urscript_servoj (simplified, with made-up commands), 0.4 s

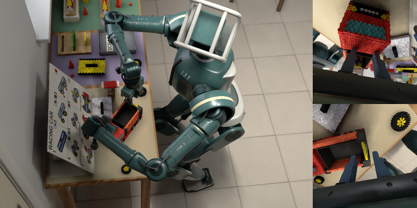R joints 91 19 -84 117 93 -95 -37, 324 -12 130, 0 0 -100, -70 -71 0, 34. L joints 70 32 -66 85 -73 98 99, 438 91 104, -40 -40 -82, 71 -70 0, 34. Torso joints 280. Base. Camera 482 970 1673, -14 -51 -85, -98 22 3
right: servoj([1.5805, 0.3330, -1.4707, 2.0489, 1.6279, -1.6532, -0.6459])
right: rq_move(176)
left: servoj([1.2250, 0.5645, -1.1440, 1.4871, -1.2726, 1.7112, 1.7279])
left: rq_move(176)
set_torso([0.280])
set_base([0.000, 0.000, 0.0000])

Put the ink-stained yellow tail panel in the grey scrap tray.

right: servoj([1.5221, 0.3340, -1.5280, 2.0501, 1.5447, -1.6116, -0.6480])
left: servoj([1.2196, 0.5625, -1.1515, 1.4844, -1.2805, 1.7099, 1.7278])
set_base([0.000, 0.000, -0.0001])
